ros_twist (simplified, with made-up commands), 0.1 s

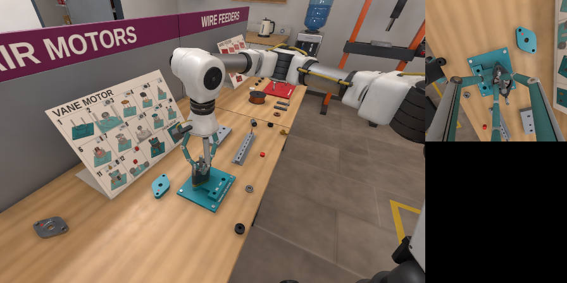R 506 -262 945, 0 -3 -100, 34 -94 3, 19, tips 0 -16 199, 14 8 199, -14 8 200. Base. Camera 463 168 1377, 3 -79 -61, -100 -6 4

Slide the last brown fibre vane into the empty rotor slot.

twist: {linear: {x: -0.005, y: -0.013, z: 0.121}, angular: {x: 0.00, y: 0.00, z: 0.00}}
gripper: {position: 0.012}
thumb: {thumb_x: 0.000, thumb_y: 0.010, thumb_z: -0.010}
index: {index_x: -0.020, index_y: -0.010, index_z: -0.010}
middle: {middle_x: 0.020, middle_y: -0.020, middle_z: -0.020}
cmd_vel: {linear: {x: 0.000, y: 0.000}, angular: {z: 0.00}}
